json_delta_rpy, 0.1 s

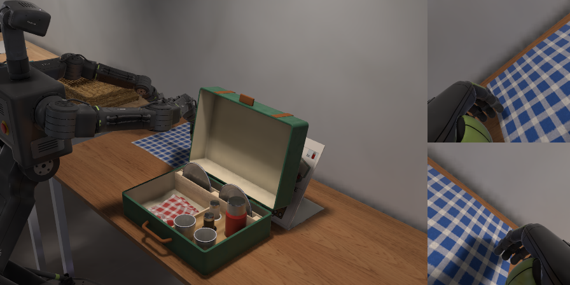R 690 -83 60, 0 0 -100, 100 1 0, 50, tips 15 14 124, 21 79 126, 4 80 125, -13 80 122, -28 82 109. L 687 149 62, -1 1 -100, -100 -2 1, 50, tips 15 -14 125, 21 -79 125, 4 -79 125, -13 -80 122, -28 -82 109. Base. Camera -541 -1508 1021, 60 65 -46, 74 -67 1

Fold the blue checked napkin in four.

{"right": {"position": {"x": -0.1, "y": -0.3, "z": -9.0}, "rotation": {"roll": 0.0, "pitch": 0.0, "yaw": -0.5}}, "left": {"position": {"x": 1.5, "y": -0.8, "z": -9.1}, "grip": 0.52}}
